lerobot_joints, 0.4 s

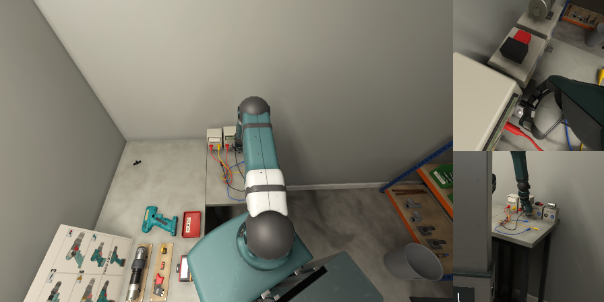R joints 26 72 85 6 104, 612 -233 31, 59 37 -72, -34 -70 -63, 0, tips 18 36 105, 19 56 107, 6 44 68. Torso joints 886. Base. Camera 6 138 950, 53 -28 -80, -47 -88 0
{"j1.pos": 25.7, "j2.pos": 71.8, "j3.pos": 85.1, "j4.pos": 5.8, "j5.pos": 103.6, "grip.pos": 0, "thumb_x.pos": 18.0, "thumb_y.pos": 36.4, "thumb_z.pos": 104.7, "index_x.pos": 18.7, "index_y.pos": 56.1, "index_z.pos": 106.9, "middle_x.pos": 6.4, "middle_y.pos": 43.7, "middle_z.pos": 67.7, "t1.pos": 886.4, "forward.pos": 0.0, "left.pos": 0.0, "turn_left.pos": 0.0}

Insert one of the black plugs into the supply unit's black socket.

{"j1.pos": 25.6, "j2.pos": 72.1, "j3.pos": 84.1, "j4.pos": 6.5, "j5.pos": 103.6, "grip.pos": 0, "thumb_x.pos": 20.2, "thumb_y.pos": 54.7, "thumb_z.pos": 93.3, "index_x.pos": 22.5, "index_y.pos": 37.1, "index_z.pos": 94.2, "middle_x.pos": 6.4, "middle_y.pos": 43.7, "middle_z.pos": 63.7, "t1.pos": 886.4, "forward.pos": 0.2, "left.pos": 0.0, "turn_left.pos": 0.0}
